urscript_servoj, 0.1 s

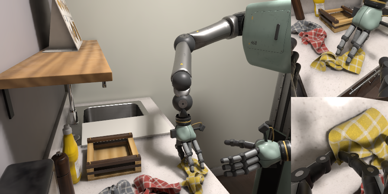R joints 77 -3 -109 65 -59 0 59, 514 101 948, -2 17 -99, -18 97 17, 0, tips 0 -13 146, 23 78 145, 0 4 147, -23 78 145. L joints -36 25 19 120 -41 4 112, 431 248 1054, 77 -56 -30, -59 -81 -1, 126, tips 0 76 145, 23 -74 147, 0 -74 147, -23 -74 147. Torso joints 938. Base. Camera 839 753 1465, -23 -91 -33, -97 25 -1
servoj([1.3397, -0.0479, -1.9042, 1.1409, -1.0281, -0.0031, 1.0245]) # right
rq_move(255) # right
set_thumb([0.000, -0.013, 0.146]) # right
set_index([0.023, 0.078, 0.145]) # right
set_middle([0.000, 0.004, 0.147]) # right
set_ring([-0.023, 0.078, 0.145]) # right
servoj([-0.6367, 0.4401, 0.3261, 2.0976, -0.7078, 0.0674, 1.9618]) # left
rq_move(0) # left
set_thumb([0.000, 0.076, 0.145]) # left
set_index([0.023, -0.074, 0.147]) # left
set_middle([0.000, -0.074, 0.147]) # left
set_ring([-0.023, -0.074, 0.147]) # left
set_torso([0.938])
set_base([0.000, 0.000, 0.0000])

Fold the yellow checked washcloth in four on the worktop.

servoj([1.3639, -0.0332, -1.8831, 1.1774, -1.0545, -0.0014, 1.0424]) # right
set_thumb([0.000, 0.017, 0.128]) # right
set_middle([0.000, -0.037, 0.115]) # right
servoj([-0.6356, 0.4402, 0.3254, 2.0958, -0.7077, 0.0678, 1.9612]) # left
set_base([0.000, 0.000, -0.0007])
